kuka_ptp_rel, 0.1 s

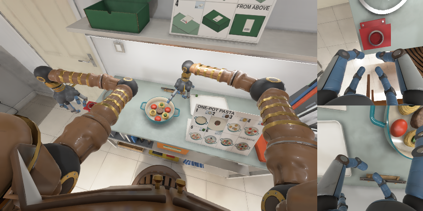R joints 25 80 -101 78 82 -77 10, 764 -81 92, 0 0 -100, 70 71 0, 27, tips 0 -23 163, 145 0 158, 0 24 163, -146 0 158. L joints -6 67 86 108 -69 -101 21, 475 649 170, 0 0 -100, 50 -87 0, 54, tips 0 37 179, 36 0 179, 0 -36 179, -36 0 179. Torso joints 445. Base. Camera 111 13 819, 58 9 -81, 15 -99 0

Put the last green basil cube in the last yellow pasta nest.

R: PTP_REL {A1 0.65, A2 -0.15, A3 0.19, A4 -1.85, A5 -0.06, A6 -0.15, A7 2.53}
R: GRIP(27.3)
L: PTP_REL {A1 0.02, A2 0.04, A3 -0.05, A4 0.01, A5 -0.05, A6 -0.04, A7 -0.02}
L: GRIP(54.2)
